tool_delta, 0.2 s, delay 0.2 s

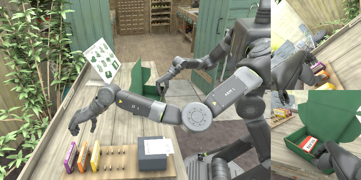R 134 600 940, -6 90 -42, -99 -1 11, 0, tips 16 39 124, 21 51 125, 5 50 124, -12 47 121, -28 49 109. L -241 515 559, -14 99 0, 99 14 1, 44, tips 15 -18 124, 21 -77 126, 4 -76 126, -12 -77 121, -27 -79 109. Base. Camera 1519, -3 51 86, 100 5 0

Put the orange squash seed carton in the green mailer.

R498498508501499501500t502536480i498475486m500493497r501497498l500500500 L445492518501500500499t500500500i500501500m500500500 B500500500
